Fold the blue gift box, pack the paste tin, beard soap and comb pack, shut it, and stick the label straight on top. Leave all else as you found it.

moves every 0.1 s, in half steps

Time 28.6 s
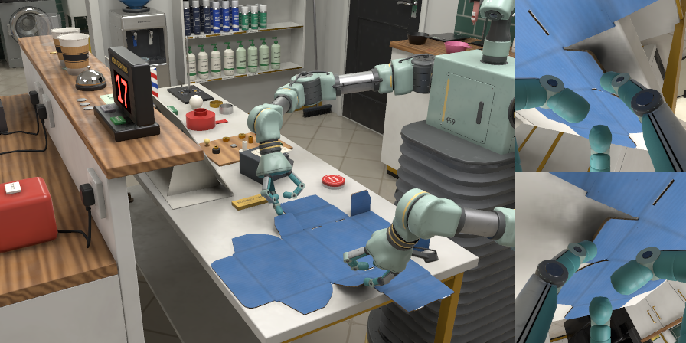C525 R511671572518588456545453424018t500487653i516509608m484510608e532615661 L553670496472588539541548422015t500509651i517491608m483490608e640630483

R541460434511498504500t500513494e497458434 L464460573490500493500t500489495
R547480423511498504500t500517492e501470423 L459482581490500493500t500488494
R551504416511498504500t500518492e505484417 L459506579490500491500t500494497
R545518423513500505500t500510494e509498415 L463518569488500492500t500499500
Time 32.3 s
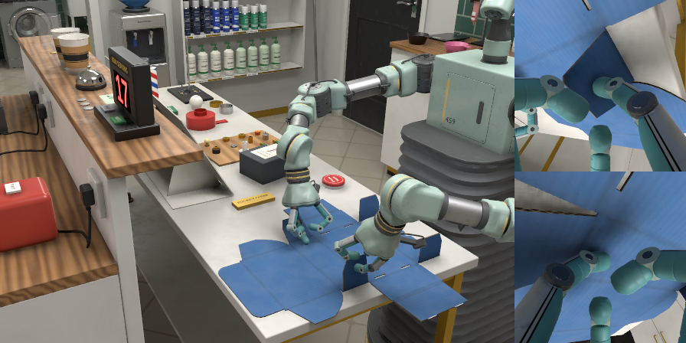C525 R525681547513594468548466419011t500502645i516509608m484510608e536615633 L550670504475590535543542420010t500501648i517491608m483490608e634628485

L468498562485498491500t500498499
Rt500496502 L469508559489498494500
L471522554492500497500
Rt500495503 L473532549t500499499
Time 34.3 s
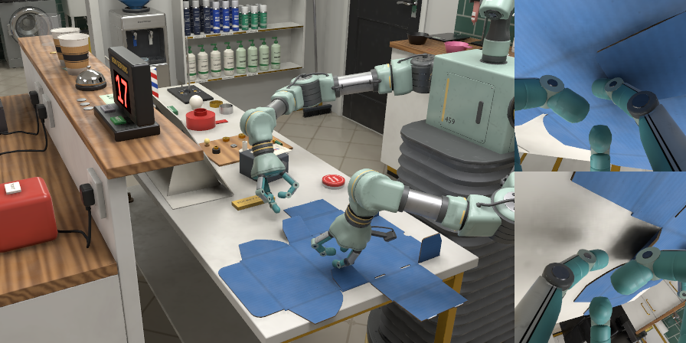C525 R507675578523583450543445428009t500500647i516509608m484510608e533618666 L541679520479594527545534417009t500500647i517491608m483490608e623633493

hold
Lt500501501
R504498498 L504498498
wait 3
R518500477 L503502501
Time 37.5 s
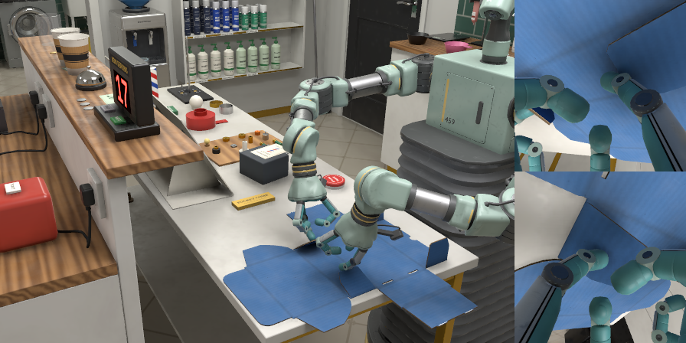C525 R528672541512594468547466419010t500499647i516509608m484510608e537611629 L544674514479594527545534417016t500510652i517491608m483490608e625631491

R480414548495500498500 L539402474497516508500t500502500
R470424561491498495500t500501500 L532424508489534516500t500498498
R467440574490498493500 L524452540481550521500t500491496
R467456584490500491500 L519472557476558524500t500491496
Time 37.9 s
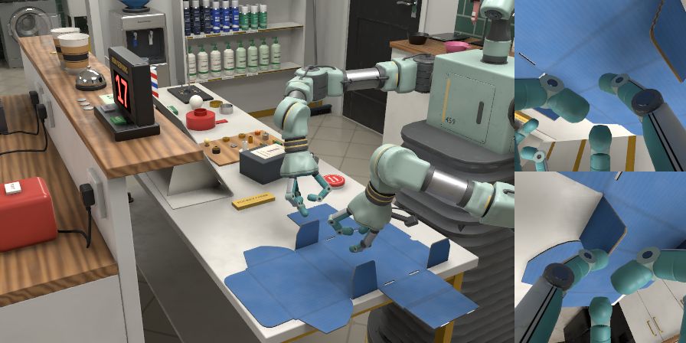C525 R523661551515592464547461421009t500500647i516509608m484510608e533605639 L549662515476594526526532409013t500505649i517491608m483490608e630624486

R478476593490500493500 L517482564473562527500t500493497
R487492600492500492500 L518488566473564527500
R498508599493500494500 L520498565473564527500
R505516601495500493500 L522508565473564527500
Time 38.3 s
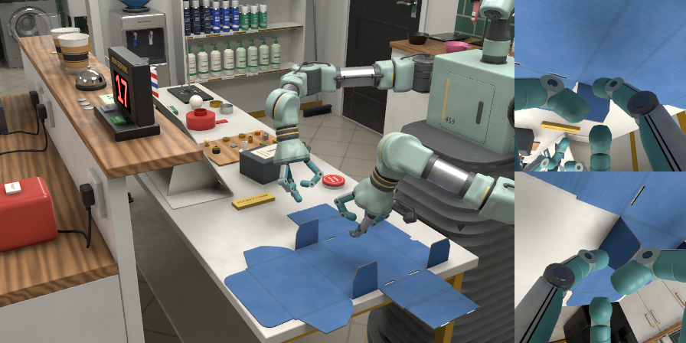C525 R521660564518590460545456422010t500500647i516509608m484510608e531606655 L551661524471593521492520402010t500500647i517491608m483490608e631624485

R506522598495498493500 L520520561473564527500
R508526597495498493500 L519530557473564527500
R510530596 L519536553473564527500
R511536595496500495500 L519540553473564527500
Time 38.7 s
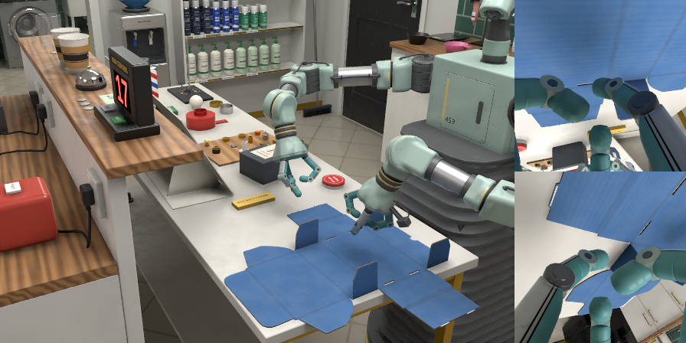C525 R522664582521588457544452424010t500500647i516509608m484510608e533610672 L554666534463591518452498412010t500500647i517491608m483490608e633626485

R513540593495500493500 L521540552473564527500
R514544590495500493500 L520540550473564527500
R513546588495500493500 L519540548473564527500
R513546588495500493500 L519542548473564527500
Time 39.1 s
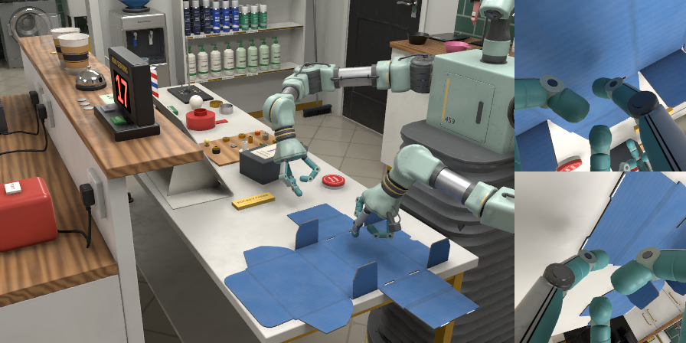C525 R524672596524586455542449425010t500500647i516509608m484510608e536614686 L556673542456588519427477436010t500500647i517491608m483490608e635630485

R513538573 L516534541477554523500
R509524546 L512522527487534515500
hold
R503502507 L503500503499506503500
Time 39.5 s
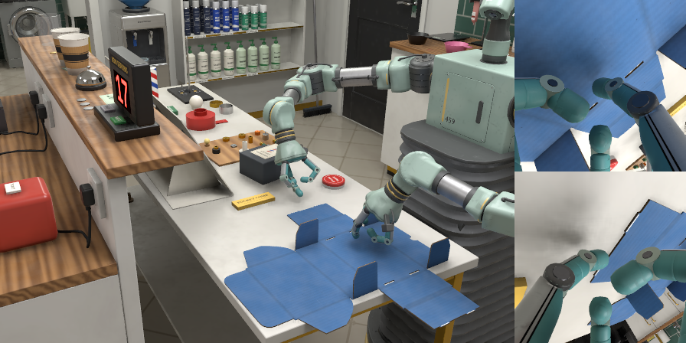C525 R525676604526585453541447426010t500500647i516509608m484510608e540617694 L557677547452585521418466454010t500500647i517491608m483490608e636632485

hold
hold
hold
R509510472497498497500 L514506476500496500500
R516524447494494496500 L524514456500494500500
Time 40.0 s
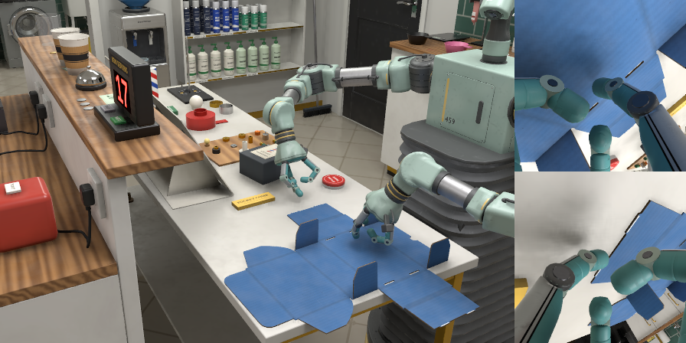C525 R525676603526585453541447426010t500500647i516509608m484510608e540617694 L558677546452585521418466454010t500500647i517491608m483490608e636633485

R517532444 L524520456
R514528461 L518522472
R509518481 L509520490
R509510490 L504516498
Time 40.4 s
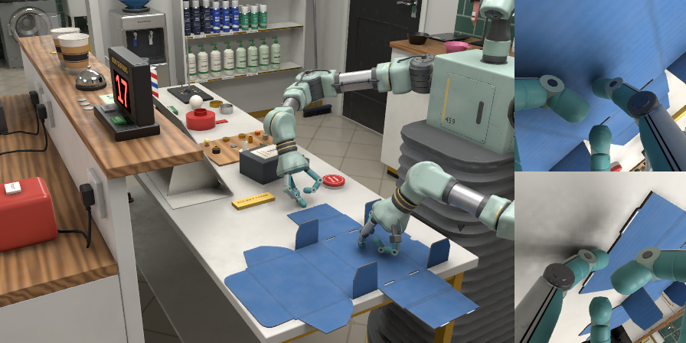C525 R527681596528583452542444428010t500500647i516509608m484510608e538621688 L560680540452585520419465452009t500500647i517491608m483490608e642634483

R509504490 L503514501
R510502487
R511500484t500499500
R509500485
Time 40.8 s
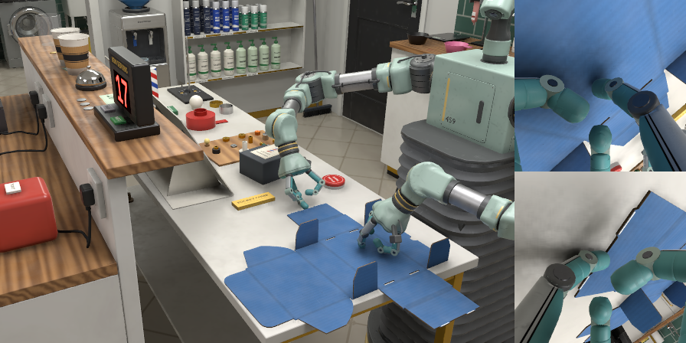C525 R528682594528583452542444428010t500501646i516509608m484510608e538622687 L560680540451585520420465452010t500500646i517491608m483490608e643634483

R508498488t500498500 L504514500
R508498488497500499500
R507494490494500496500
R507488490489500494500
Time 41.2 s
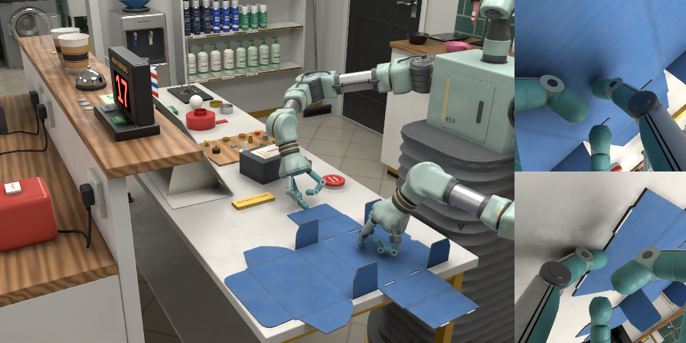C525 R528681594528583451542444429011t500498647i516509608m484510608e538622687 L560680540451585520420465452010t500500646i517491608m483490608e643634483

R507478490485500491500 Lt500501501
R509466490485500491500t500502500
R511456484489500494500 Lt500501502
R514450478e493480494
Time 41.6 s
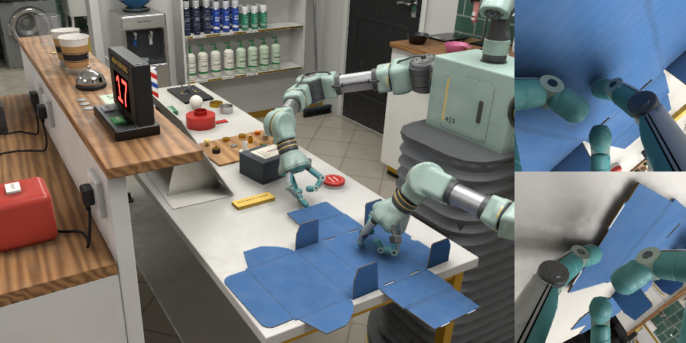C525 R529678593532578446539438432015t500492650i516509608m484510608e539622688 L560680540451585520420465452010t500499646i517491608m483490608e643634483

R519450470495498498500t500508497e491482484
R524456461t500509496e489486474 Lt500502502
R529470452t500510495e489494470
R532486449t500511494 Lt500503502
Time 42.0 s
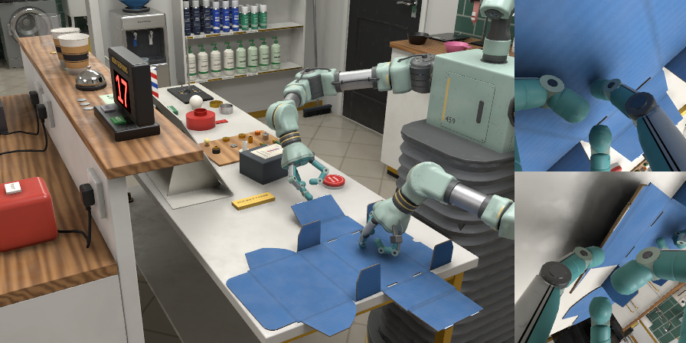C525 R531670589532577445539436434011t500498648i516509608m484510608e537619686 L561680540451585520420465452010t500498646i517491608m483490608e643634483

R534508448t500508496
R533526451t500502500
R528536459t500493506 Lt500503501
R522536466t500492507
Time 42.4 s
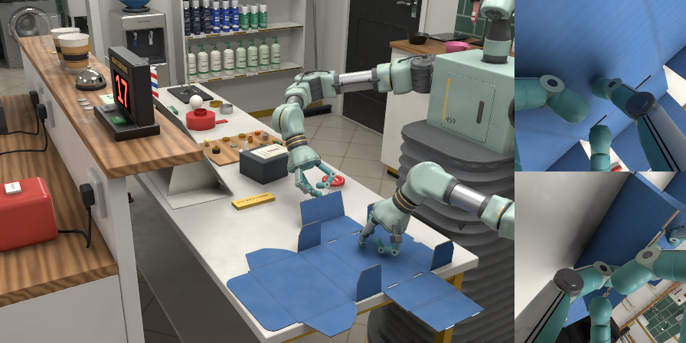C525 R535671582533576444539435435023t500520632i516509608m484510608e536621682 L561680540451585520420465452010t500500647i517491608m483490608e643634483

R519518474t500487511
R516494478504500500500t500482516
R516456471506500504500t500488509
R521436464510500507500t500488507
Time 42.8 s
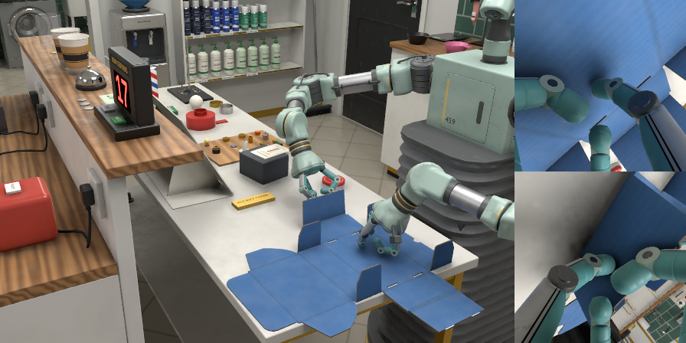C525 R537672578533577445539436434013t500505645i516509608m484510608e535621678 L560680540451585520420465452010t500500646i517491608m483490608e643634483

R532434453513500510500t500489505
R535438445516500511500t500490504 Lt500503502
R538448437517500510500
R538458437515500509500
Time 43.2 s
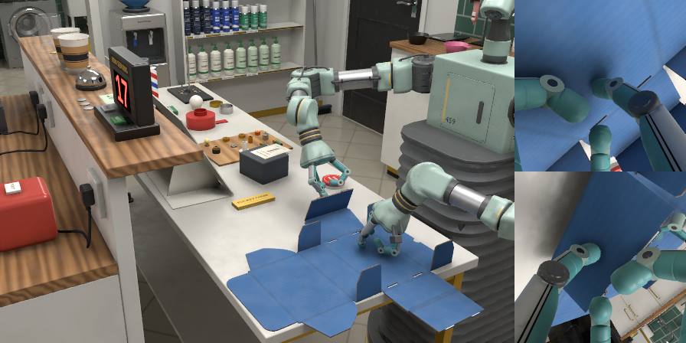C525 R542662570529583451542444429016t500490651i516509608m484510608e532613669 L560680540451585520420465452009t500500646i517491608m483490608e643634483

R537470440512500508500t500501499
R530474450509500505500t500502499 Lt500502503
R514458476506500504500t500505498
R496436506t500507497
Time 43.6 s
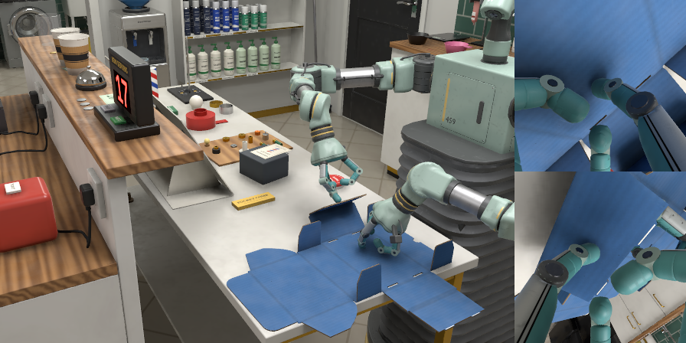C525 R547657562526586457544450426015t500492650i516509608m484510608e531608658 L560680540451585520420465452010t500499647i517491608m483490608e643634483

R484416529t500505498 Lt500503502
R481412537t500506497 Lt500504502
R486432528t500506497
Rt500503498 Lt500504502
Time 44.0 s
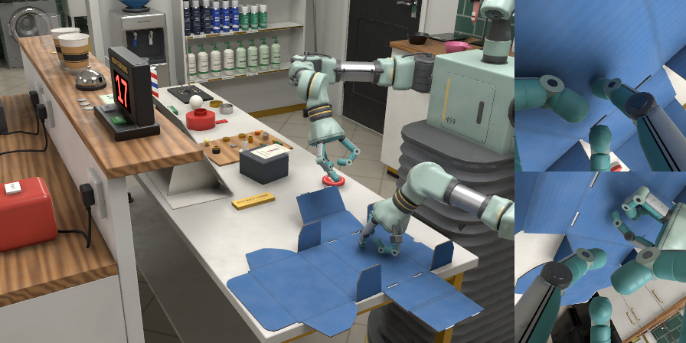C525 R545646566525587457544450426011t500498648i516509608m484510608e531600662 L561680540451585520420465452010t500499647i517491608m483490608e643634483

R497484508
hold
hold
Lt500504501
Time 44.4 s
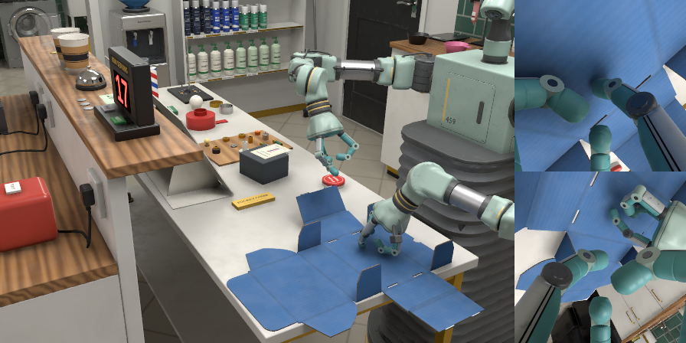C525 R544643568525587457544450426009t500500646i516509608m484510608e531599663 L561680540451585520420465452010t500500647i517491608m483490608e643634483

hold
hold
R500500500
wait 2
Rt500496502i501501504m499500504
Rt500476508i509505521m492505521 Lt500502503
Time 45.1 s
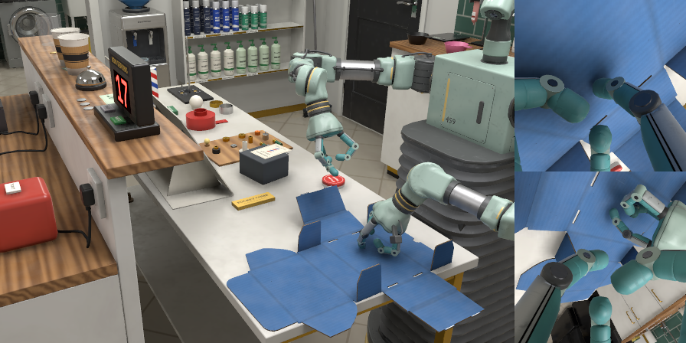C525 R544643568525587457544450426010t500499647i516509609m483510609e531599663 L561680540451585520419465452010t500501646i517491608m483490608e643634483

Rt500450508i529517537m471517537
R500498500t500432500i543525533m457525533
Rt500449495i545526515m455525515
Rt500467492i528516502m472516502
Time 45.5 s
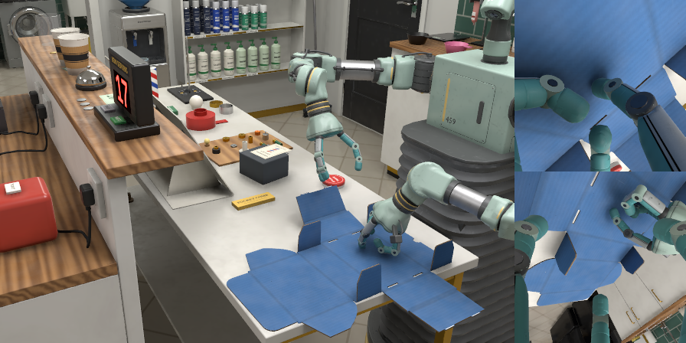C525 R544643568525587457544450426118t500433652i558534649m442533648e531599663 L561680540451585520420465452010t500500647i517491608m483490608e643634483

Ri513507498m487508498
Rt500493497i504502499
Lt500504502
R507500495503504501500t500508500i493496500m507495500 L505494496508490492500
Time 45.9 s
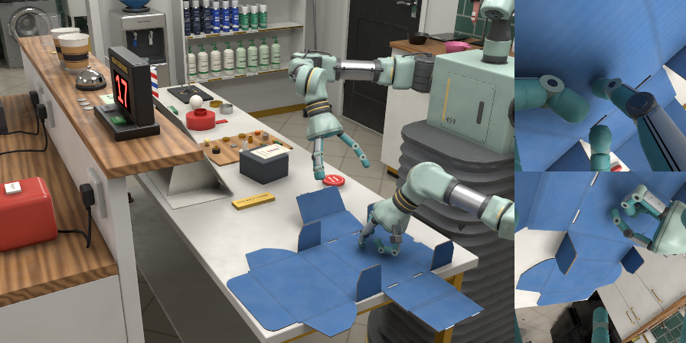C525 R544643568525587457544450426142t500418647i570541647m430541647e531599663 L561680540451585520420465452010t500500647i517491608m483490608e643634483

R516500486510510502500t500513500i490494500m510494500 L511458484519472483500
R525502478515516504500i491495500m510494500 L517424464529456476500t500503501
R532500473518518505500t500508499i491495499m509495499 L528404444536446473500t500499499
R535500471520520506500t500505500i491495500m510494500 L541412425539444470500t500497498
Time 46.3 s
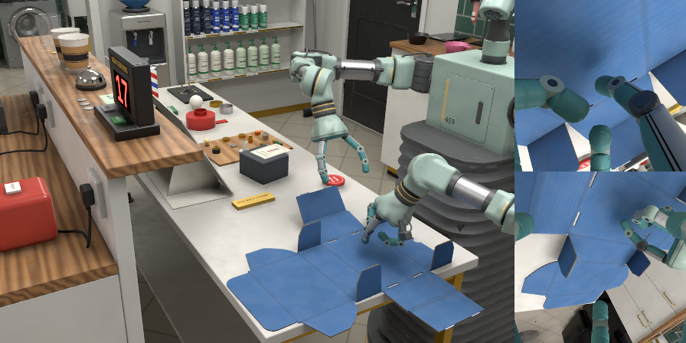C525 R546644565521590461540456419119t500432647i559534647m442534647e531596658 L563672536456587522428480434011t500503648i517491608m483490608e645630481

R535500471520520506500t500505500i491495500m510494500 L549434408539442470500
R534502472520520506500t500506500i490494500m511494500 L553452398539442470500
R533502470520520506500t500507500i491495500m510494500 L555464391539442470500
R531504471520520506500t500508500i490494500m510494500 L547472388540442471500
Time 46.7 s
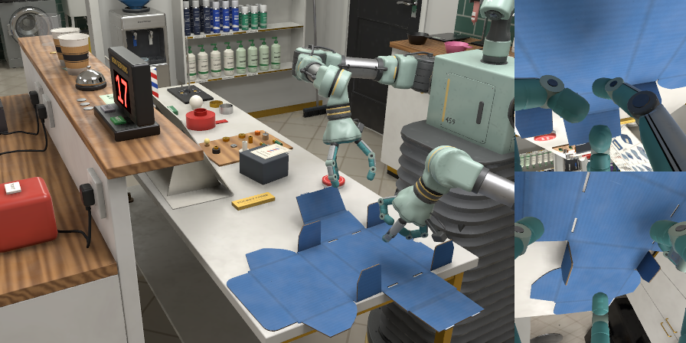C525 R551644560514594470532467411096t500440647i547527647m455526647e533592647 L571663520462588529452508412010t500500647i517491608m483490608e656625476

R530506469520520506500t500508500i496498500m504497500 L535478382540442471500
R528510470519520505500t500508500i496498500m504498500 L515488380539442470500
R526512469518520505500t500509500i497498500m502499500 L492500377539442470500
R524514470518520505500t500497500i499499500 L473514383539442470500
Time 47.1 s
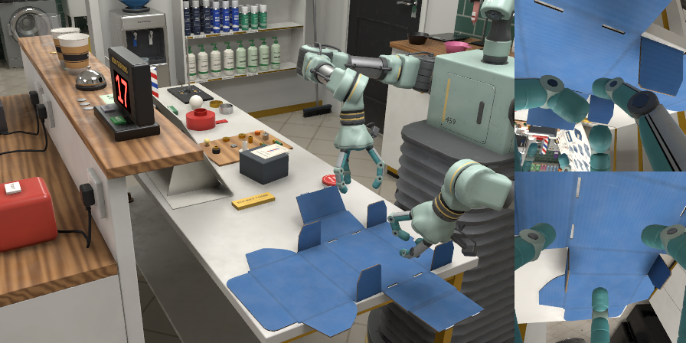C525 R556646555508598480522478405080t500450647i541524647m460523647e535588636 L575661500466587537486534407010t500500647i517491608m483490608e663623474

R519518470520520506500t500505499i488493498m511494498 L459528391537442470500
R518520470520520506500t500504500i498499500m501500500 L450548417537442470500
R518520470520520506500t500505500m498501500 L445568450535444471500
R516522471518520507500t500502500 L444582487531452476500
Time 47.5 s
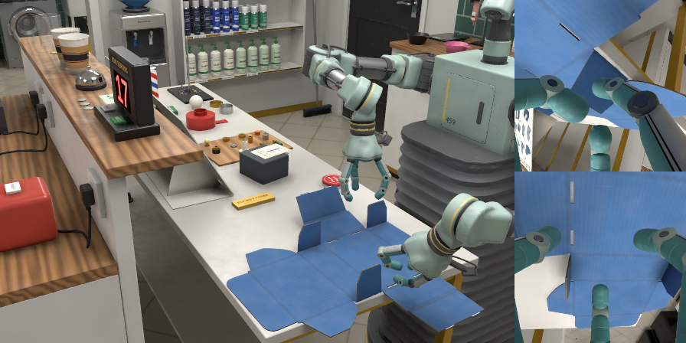C525 R558649550503599490512490401071t500454647i537521647m464521646e539587624 L567668485467583545522553418010t500500647i517491608m483490608e654625476

R516522471518520507500t500501500 L445586524521464482500
R512520477516516506500 L453570543513478490500
R509510485510510502500 L464542547
L472518545
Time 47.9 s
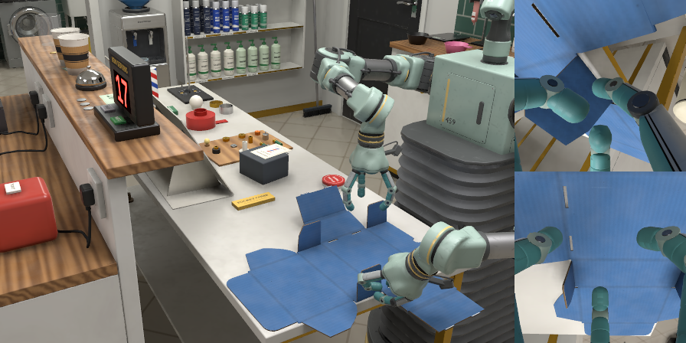C525 R560653546500600500502500400074t500455647i538522647m461522646e544586614 L559680489467581549539559429010t500500647i517491608m483490608e647632481

L472504550
L471498554
L469496558
L469496558
